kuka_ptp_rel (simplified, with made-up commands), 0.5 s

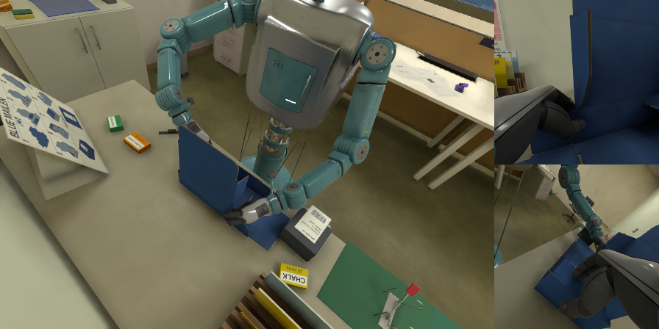R joints 69 38 -85 82 107 -48 -60, 482 -106 81, 1 10 -100, 4 99 10, 53, tips 15 13 125, 21 81 126, 4 81 125. L joints 28 20 -30 69 83 -20 -15, 596 114 46, 26 -69 -68, -94 -1 -35, 0, tips 17 -44 122, 21 -56 124, 4 -53 123. Torso joints 334. Base. Camera 902 276 728, -58 -27 -77, -56 81 15

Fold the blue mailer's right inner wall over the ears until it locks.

R: PTP_REL {A1 0.10, A2 -3.77, A3 -2.29, A4 -3.52, A5 -3.81, A6 0.40, A7 2.31}
R: GRIP(53.5)
R: SET_index({index_x -0.2, index_y 0.1, index_z -1.1})
L: PTP_REL {A1 -0.12, A2 0.02, A3 0.00, A4 0.11, A5 -0.03, A6 0.06, A7 -0.02}
L: SET_thumb({thumb_x 0.4, thumb_y 0.0, thumb_z 0.9})
L: SET_middle({middle_x -0.3, middle_y -1.7, middle_z 1.6})
